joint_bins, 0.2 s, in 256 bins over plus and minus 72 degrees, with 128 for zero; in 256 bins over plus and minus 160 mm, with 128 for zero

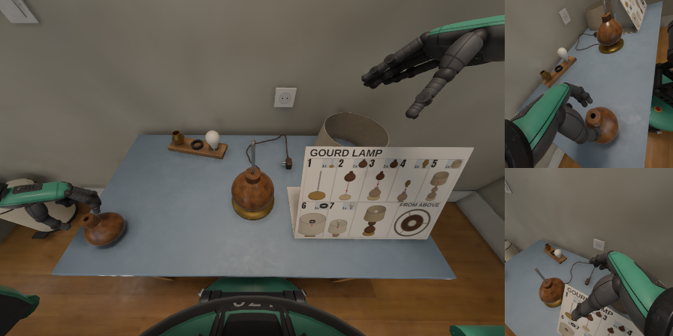R joints 88 92 -58 121 117 -62 32, 422 -240 415, -11 57 -82, 99 17 -1, 96, tips 15 -12 123, 21 106 124, 4 106 125, -13 107 122, -28 104 102. L joints 39 109 -68 100 152 -53 -80, 307 459 131, -19 -18 -97, -70 71 1, 53, tips 15 -12 124, 23 -80 126, 7 -80 126, -10 -41 66, -21 -39 60. Torso joints 242. Base. Head 0 45. Camera 135 0 566, 61 0 -79, 0 -100 0

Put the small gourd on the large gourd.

128 128 128 128 128 128 128 255 128 128 128 128 128 128 128 128 128 128 128 128 128 128 128 128 126 125 127 129 131 125 120 128 127 128 128 130 128 128 130 128 128 128 128 128 128 128 128 128 128 128 128 128
